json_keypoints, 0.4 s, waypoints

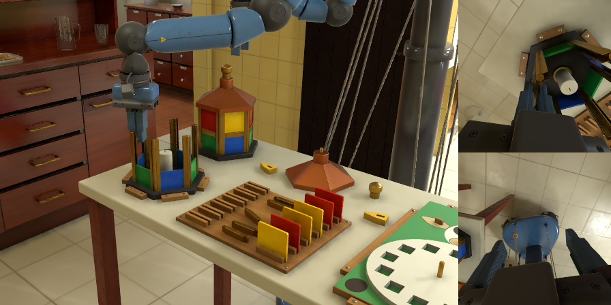R 449 -105 205, 0 0 -100, 0 -100 0, 94. L 511 506 107, 0 0 -100, -99 -12 0, 9. Base. Camera -34 1514 526, 28 -88 -38, -95 -31 1
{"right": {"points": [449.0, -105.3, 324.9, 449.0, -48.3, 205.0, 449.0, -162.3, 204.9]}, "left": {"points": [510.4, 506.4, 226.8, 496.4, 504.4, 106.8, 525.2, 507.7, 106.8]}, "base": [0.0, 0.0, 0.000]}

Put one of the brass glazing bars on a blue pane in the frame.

{"right": {"points": [449.0, -104.8, 325.0, 449.0, -47.8, 205.0, 449.0, -161.8, 205.0]}, "left": {"points": [509.5, 507.1, 186.6, 499.7, 505.7, 66.6, 519.6, 508.1, 66.7]}}
